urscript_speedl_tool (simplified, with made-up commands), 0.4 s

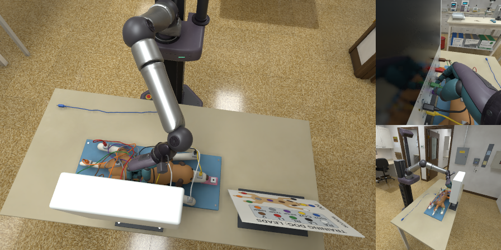R -125 810 160, -12 81 -57, -98 0 19, 0, tips 13 39 123, 15 60 126, 7 45 63, -10 43 56, -22 42 51. Base. Camera 1079, 5 90 44, 100 -5 0

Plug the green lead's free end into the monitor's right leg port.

speedl(in_tool([0.003, 0.011, 0.002, 0.00, 0.00, 0.00]), a=5)
rq_move(255)
set_thumb([0.000, 0.000, 0.000])
set_index([0.000, 0.000, 0.000])
set_middle([0.000, 0.000, 0.000])
set_ring([0.000, 0.000, 0.000])
set_little([0.000, 0.000, 0.000])
set_base([0.001, 0.000, 0.002])
